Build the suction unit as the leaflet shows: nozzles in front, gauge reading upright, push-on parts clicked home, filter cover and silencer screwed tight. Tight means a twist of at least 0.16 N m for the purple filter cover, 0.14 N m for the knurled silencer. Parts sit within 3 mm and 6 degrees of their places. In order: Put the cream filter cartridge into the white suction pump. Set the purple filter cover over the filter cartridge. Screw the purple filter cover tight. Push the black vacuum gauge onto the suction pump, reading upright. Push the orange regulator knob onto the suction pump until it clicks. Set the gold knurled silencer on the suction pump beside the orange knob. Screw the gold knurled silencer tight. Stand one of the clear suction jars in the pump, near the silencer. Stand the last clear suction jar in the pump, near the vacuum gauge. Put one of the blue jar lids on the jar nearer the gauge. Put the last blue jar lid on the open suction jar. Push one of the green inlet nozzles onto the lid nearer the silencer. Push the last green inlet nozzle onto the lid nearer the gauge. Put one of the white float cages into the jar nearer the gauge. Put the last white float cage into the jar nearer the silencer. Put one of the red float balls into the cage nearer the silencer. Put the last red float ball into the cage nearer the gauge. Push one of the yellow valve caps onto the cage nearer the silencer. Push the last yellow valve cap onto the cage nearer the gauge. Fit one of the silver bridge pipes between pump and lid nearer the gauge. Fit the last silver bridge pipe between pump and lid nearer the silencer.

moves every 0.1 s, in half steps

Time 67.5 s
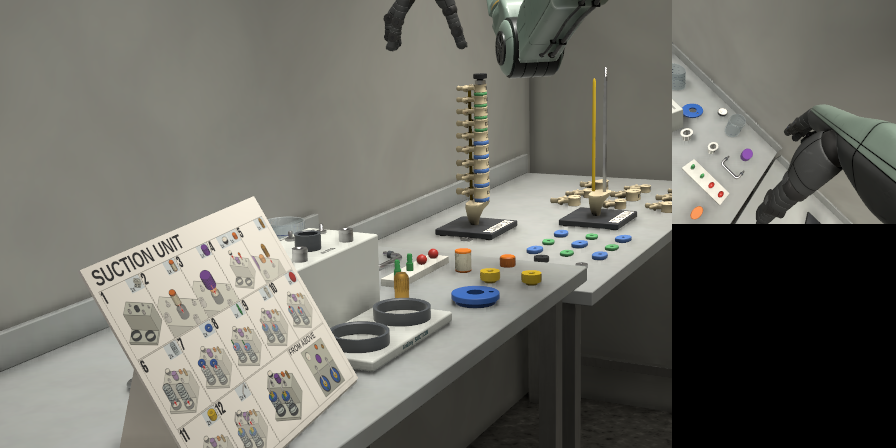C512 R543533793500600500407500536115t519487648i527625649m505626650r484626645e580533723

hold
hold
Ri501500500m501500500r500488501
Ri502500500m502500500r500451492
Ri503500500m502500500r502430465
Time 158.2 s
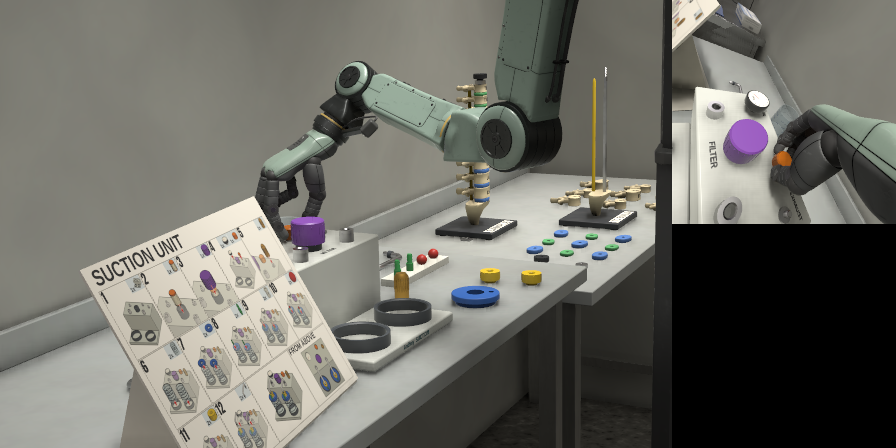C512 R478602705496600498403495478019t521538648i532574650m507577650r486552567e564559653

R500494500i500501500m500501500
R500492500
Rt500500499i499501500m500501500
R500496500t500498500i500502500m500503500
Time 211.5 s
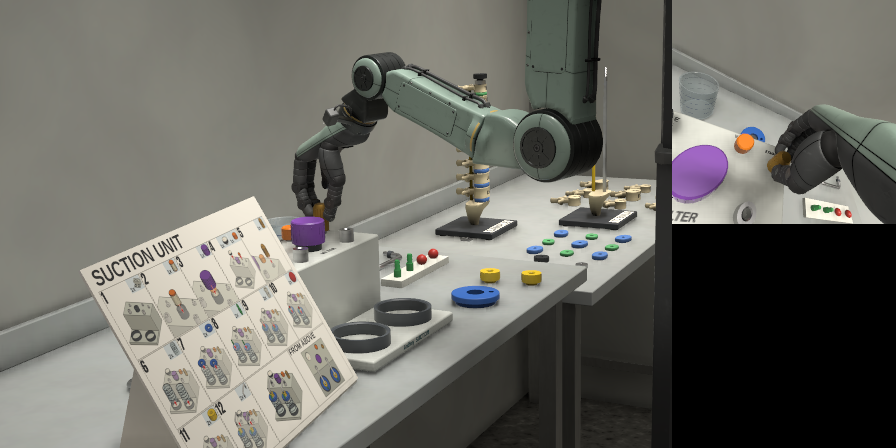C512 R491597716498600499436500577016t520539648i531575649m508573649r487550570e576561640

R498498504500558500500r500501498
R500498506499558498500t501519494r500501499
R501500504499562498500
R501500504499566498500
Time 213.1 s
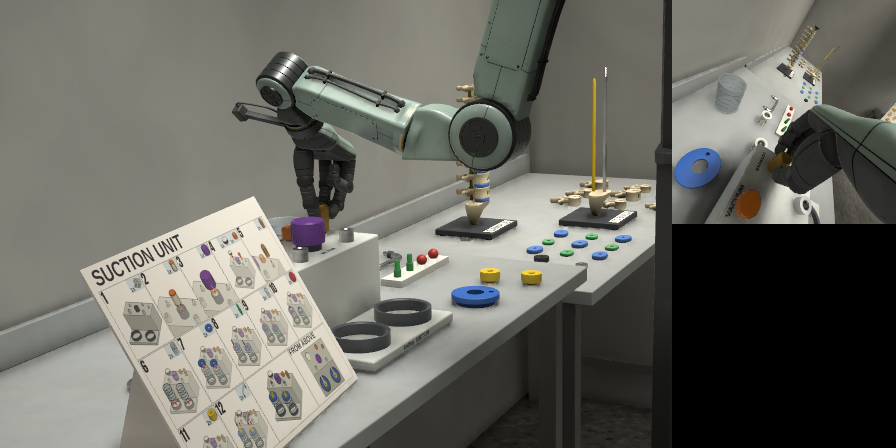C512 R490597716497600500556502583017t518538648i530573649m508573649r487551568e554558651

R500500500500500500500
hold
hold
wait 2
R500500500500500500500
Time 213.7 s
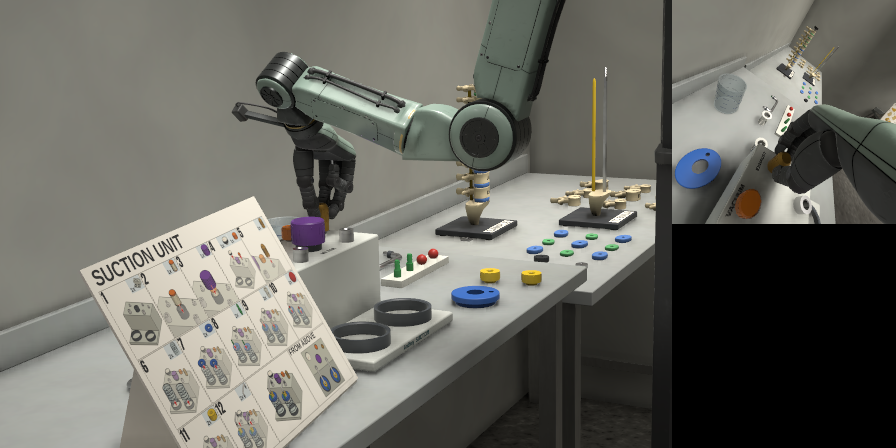C512 R490597716497600500556501583016t518538648i531574649m508574649r487551568e554558650

hold
hold
hold
R504500505497496500500t502514496i499495498m500494498
R505500506496490498500t501503499i500499499m500499499
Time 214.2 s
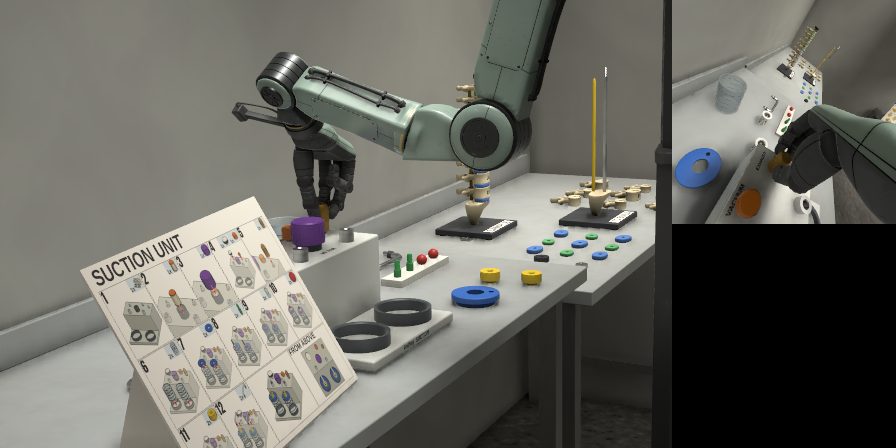C512 R490597716497600500555502583017t518538648i531574649m508574649r487551568e554558650

R505500506499480498500t500500499i500501500m500501500
R504500505500468500500t499500499m500502500
R503500503500446500500t499501500i500502501
R503500500503426500500m500502500
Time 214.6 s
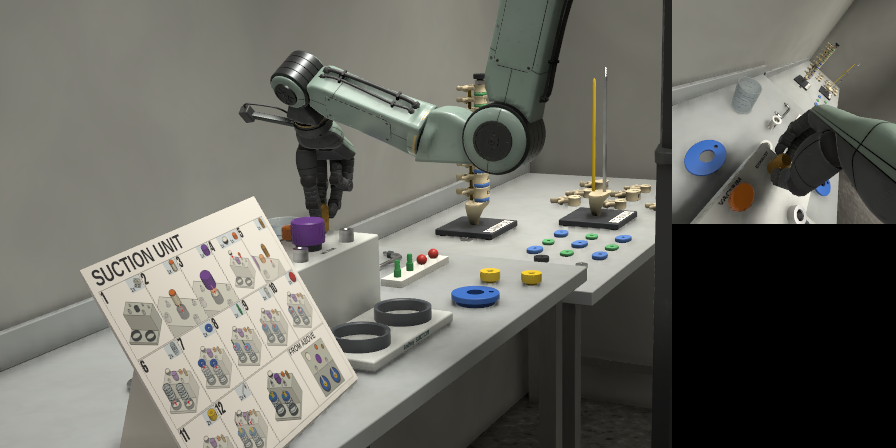C512 R490597717498600498538502593022t519534649i531575649m508575649r487551568e560559648

R504500499504422502500t499500499i500504500m500503500
R502500499501426502500t499501499i500502500
R500500500501432502500i500501500
R500500500503434503500i500499500
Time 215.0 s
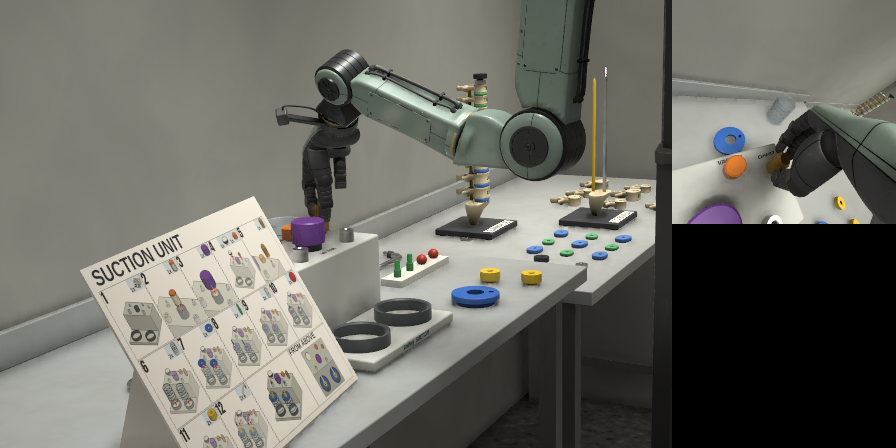C512 R491597716498600498482501598025t518534648i531578649m508577649r487551568e572561642

R500500500503436503500
R500498500501440502500
R502498499501442502500
R500500500501442502500
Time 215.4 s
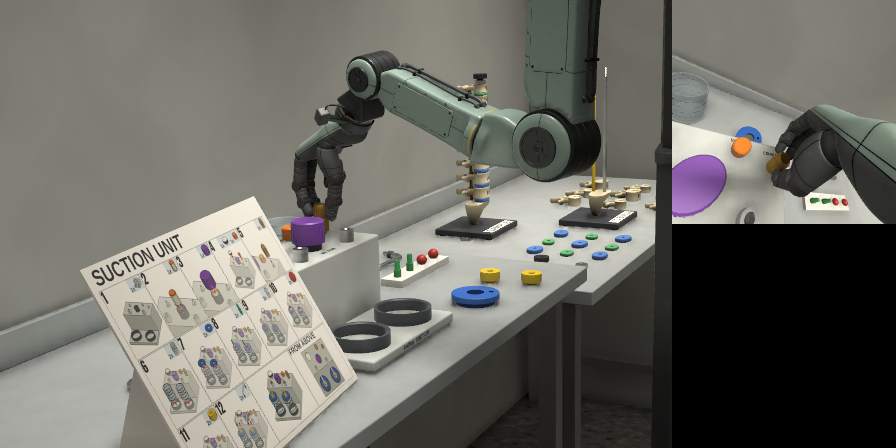C512 R491597716498600499435500576025t518534648i531577649m508578649r487551568e576561640

R500502500501440502500t501499500i500501500m500501500r500499504
R500500500501440502500r500499506
R500500500501440502500i500502501m500501501r500499506
R500500500501438502500m500501501r500499506
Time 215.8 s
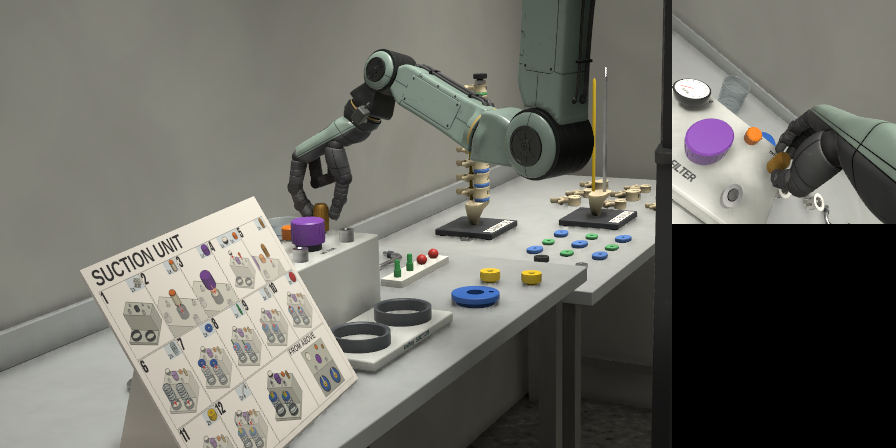C512 R490597716498600499408498539027t519533648i531578650m508579649r487550573e573561644

R500500500500436500500i500501500r500499506
R500500500500432500500r500499505
R500500500500424500500
R502500499502418499500
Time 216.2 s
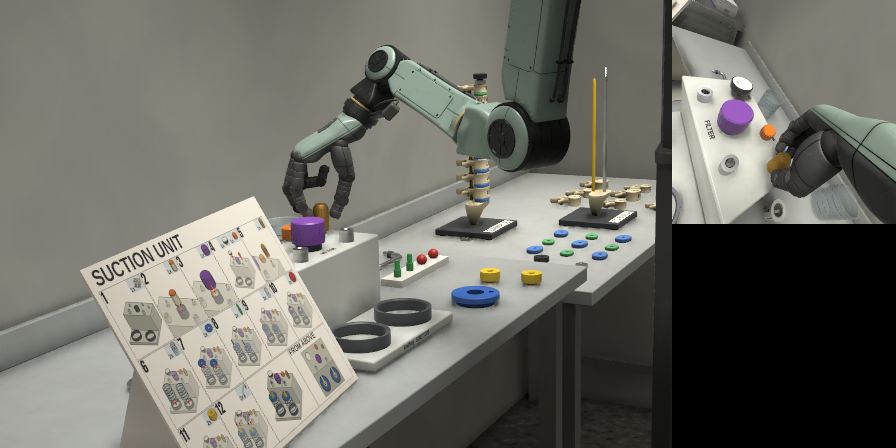C512 R490597716497600499400497494027t519533648i531579650m508579650r487549579e566559655

R502500499502414499500
R500500500500410500500
R500500500500432500500
R500500500499470498500
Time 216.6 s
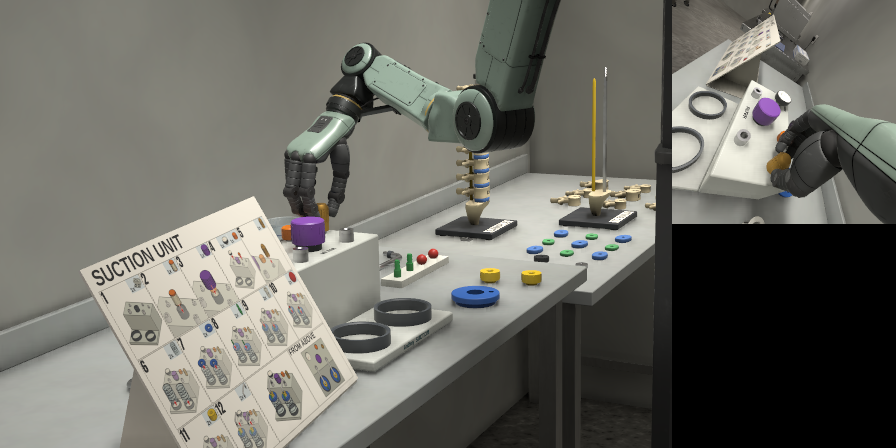C512 R490597716497600499427497432027t519533648i531579650m508579650r487549580e557554670

hold
hold
R502500499500500500500
R500500500
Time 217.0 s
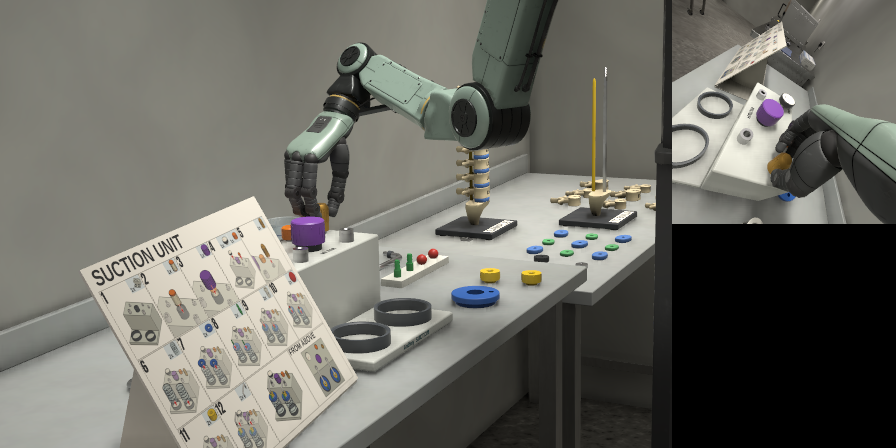C512 R491597716497600499429497430027t519533648i531579650m508579650r487549580e556554671

Rt501501500i500499500m500498500
R500500500500504500500t501504500i500496500m500495500
R502500499500506500500m500495500
R502500499500508500500i500496500m500495500
